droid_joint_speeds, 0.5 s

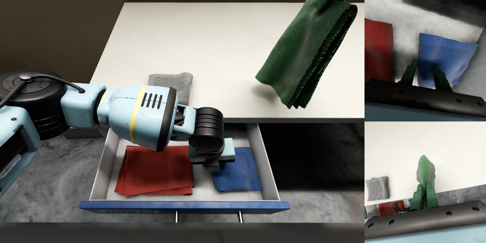R joints 145 49 -84 96 91 -96 47, 580 -276 1063, 37 1 -93, 1 -100 0, 8. L joints 111 5 -103 99 74 -65 96, 396 -97 703, -1 -23 -97, -1 -97 23, 38. Torso joints 318. Base. Head 0 56. Camera 213 0 1206, 56 0 -83, 0 -100 0

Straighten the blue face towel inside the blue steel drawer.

[0.00, 0.00, 0.00, 0.00, 0.00, 0.00, 0.00, 0.96, -0.06, 0.04, -0.03, -0.01, -0.08, 0.12, -0.02, 0.72, 0.000, 0.000, 0.000, 0.000, 0.00, 0.00]
